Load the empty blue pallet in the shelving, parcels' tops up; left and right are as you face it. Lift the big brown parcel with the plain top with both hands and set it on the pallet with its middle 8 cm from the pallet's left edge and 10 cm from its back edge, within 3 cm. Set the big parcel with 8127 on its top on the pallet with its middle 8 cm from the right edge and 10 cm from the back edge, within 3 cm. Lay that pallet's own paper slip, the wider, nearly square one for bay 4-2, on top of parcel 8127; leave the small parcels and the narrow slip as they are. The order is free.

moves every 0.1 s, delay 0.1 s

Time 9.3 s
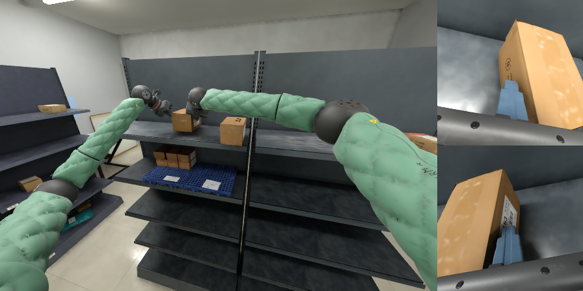C523 R467547456482559579597523505000e582522338 L437547463551562560585476453000e358589342

R485499444e506495497 L501499444
R486499445e504496498 L501499445
R485499444e502498499 L501498444
R486499445e500497499 L501498443
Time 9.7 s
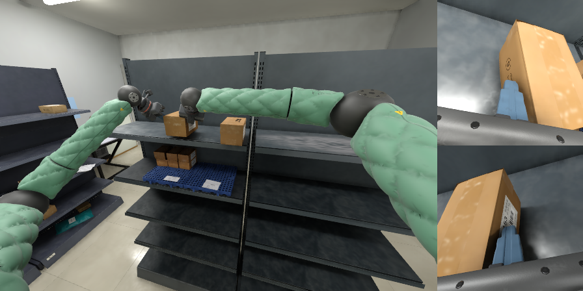C523 R464547435483559579597522505000e589516335 L434547442551562560585476453000e345589330

R486498444500499502500 L502498442
R485497443 L501498442
R485498443e495497500 L501498443
R486498446e494496500 L502499445
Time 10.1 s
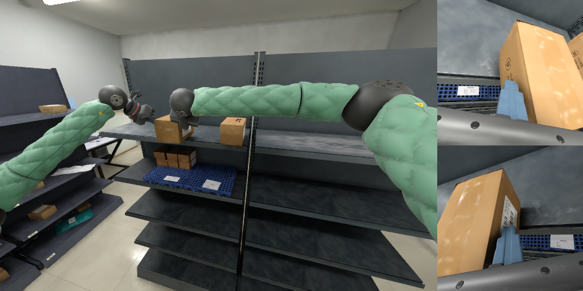C523 R461547413483559579597523504000e593512333 L431547420550562560585476453000e331585313

R487498451e493496500 L502499449
R488499459 L503498457
R489499470 L505498467499504498500
R492498484 L507499481
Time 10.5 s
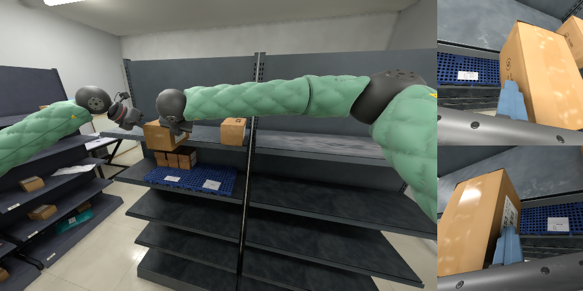C523 R459547394483559579597523503000e594507331 L429547401550562560585477453000e319572294

R493498495
L509500497
hold
R493497498
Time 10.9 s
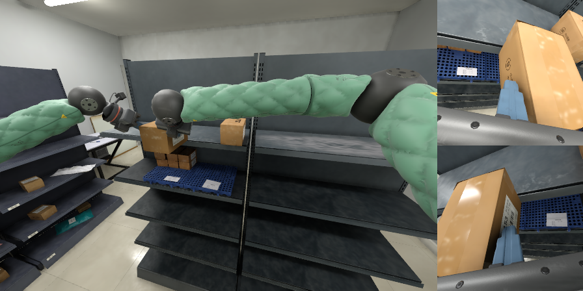C523 R458548391484560579597523503000e593507332 L428547398551562559584476452000e316565288

hold
hold
hold
hold
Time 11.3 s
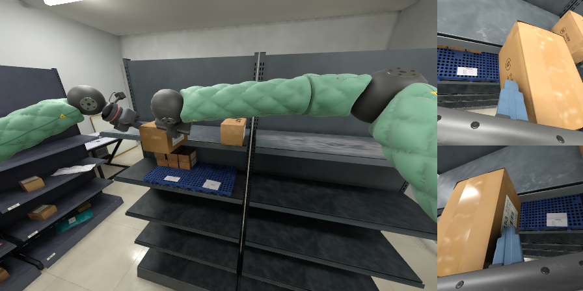C523 R458548390484560579597522503000e593507331 L428547397551562559584476452000e316565287

L509499497500502498500
hold
R493499499 L509500496
R493501498e493511505 L509503495e503515508
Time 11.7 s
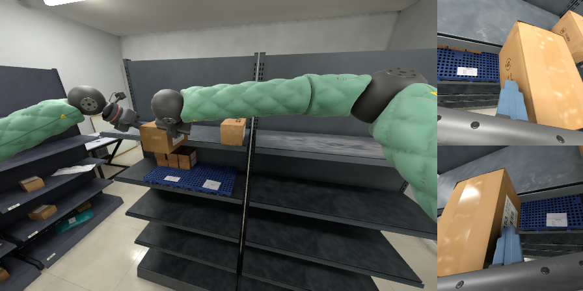C523 R458548390484560579597522503000e593507331 L428547398551562559584476452000e316565287

R493506498e493515505 L508507495e504521509
R493510498e493521505 L508512495e504528511
R493514499e493525505 L508515496e504531511
R493519499e493529505 L509520496e504533509
